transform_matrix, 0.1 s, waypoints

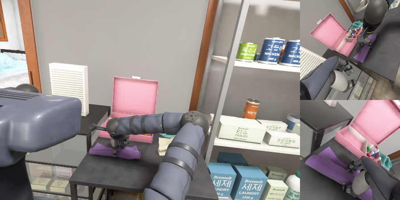R 554 -121 17, 0 0 -100, 99 -14 0, 35, tips 15 15 124, 25 64 126, 7 67 125, -10 40 66, -21 39 60. L 489 101 142, 0 0 -100, -78 62 0, 16, tips 15 -31 124, 24 -62 125, 7 -62 125, -10 -40 66, -21 -39 60. Base. Camera -154 -187 545, 94 -10 -33, -7 -99 9
right matrix: 0.141 0.990 0.001 0.554 0.990 -0.141 -0.001 -0.121 -0.001 0.001 -1.000 0.017; gripper: 0.035; thumb: 0.015 0.015 0.124; index: 0.025 0.064 0.126; middle: 0.007 0.067 0.125; ring: -0.010 0.040 0.066; little: -0.021 0.039 0.060
left matrix: -0.620 -0.785 -0.001 0.489 -0.785 0.620 0.003 0.101 -0.002 0.003 -1.000 0.142; gripper: 0.016; thumb: 0.015 -0.031 0.124; index: 0.024 -0.062 0.125; middle: 0.007 -0.062 0.125; ring: -0.010 -0.040 0.066; little: -0.021 -0.039 0.060
base: 0.000 0.000 0.000

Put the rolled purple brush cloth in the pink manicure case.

right matrix: 0.137 0.991 0.000 0.554 0.990 -0.137 -0.004 -0.121 -0.004 0.000 -1.000 0.017; gripper: 0.016; thumb: 0.016 0.041 0.119; index: 0.022 0.051 0.122; middle: 0.006 0.057 0.121; ring: -0.010 0.040 0.061; little: -0.020 0.039 0.056
left matrix: -0.615 -0.788 0.000 0.490 -0.788 0.615 -0.001 0.101 0.001 0.000 -1.000 0.142; gripper: 0.017; middle: 0.006 -0.064 0.125; little: -0.022 -0.039 0.059
